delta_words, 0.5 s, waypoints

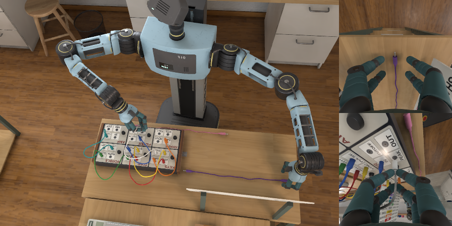R -223 1275 632, 51 80 -31, 54 -2 84, 1, tips 19 -9 130, 19 9 131, -19 6 131, -19 -6 131. L 404 1337 400, -12 99 2, -14 0 -99, 44, tips 19 30 131, 19 -30 131, -19 -30 131, -19 30 131. Base. Camera 1383, -7 87 48, 100 8 0

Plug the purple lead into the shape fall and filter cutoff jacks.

R right 1 down 2 tipaway 0 close 1t500509496i500486493m500487494r500513494 L right 0 close 5t500497502i500502501m500500500r500500500 B500500500
